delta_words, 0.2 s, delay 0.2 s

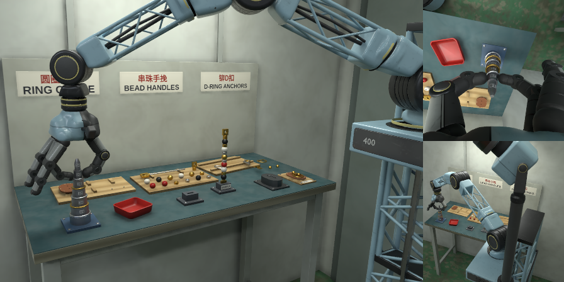R -335 306 887, -2 100 2, -78 0 -63, 21, tips 0 -25 158, 30 106 171, 0 20 160, -30 106 171. Base. Camera 1257, 1 22 98, 100 -3 0

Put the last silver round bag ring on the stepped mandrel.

R right 0 open 3t500498500i500500500m500502500r500500500 B500500500
